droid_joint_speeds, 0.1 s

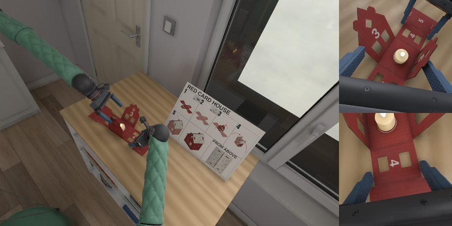R joints 53 33 -54 97 -88 84 -55, 766 -39 16, -18 59 -79, 95 30 0, 89. L joints 105 53 -118 123 -114 30 31, 727 112 94, 43 -56 -71, -79 -61 1, 110. Torso joints 599. Camera 486 -501 864, 47 45 -76, 78 -61 12

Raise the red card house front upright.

[0.00, 0.00, 0.00, 0.00, 0.00, 0.00, 0.00, 0.24, 0.09, -0.13, -0.15, -0.39, 1.19, -0.29, -1.37, 0.00, 0.003]
